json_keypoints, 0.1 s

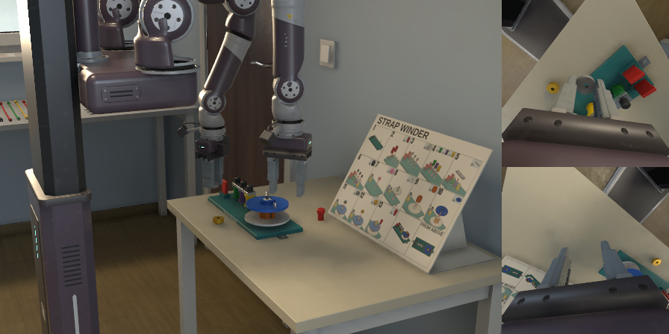R 299 -256 169, -1 1 -100, -71 71 1, 51. L 281 140 75, 0 1 -100, 82 57 0, 31. Base. Camera -356 -1497 629, 40 87 -28, 91 -42 0
{"right": {"points": [299.7, -256.6, 289.4, 324.1, -281.0, 169.1, 273.9, -230.8, 169.7]}, "left": {"points": [281.8, 138.3, 194.9, 302.3, 153.9, 75.0, 260.6, 125.2, 74.8]}, "base": [0.0, 0.0, 0.000]}

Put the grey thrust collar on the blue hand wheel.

{"right": {"points": [299.7, -256.8, 289.5, 324.2, -281.4, 169.3, 274.0, -231.1, 169.8]}, "left": {"points": [308.8, 89.3, 218.6, 315.7, 95.8, 98.6, 300.0, 83.5, 98.7]}}
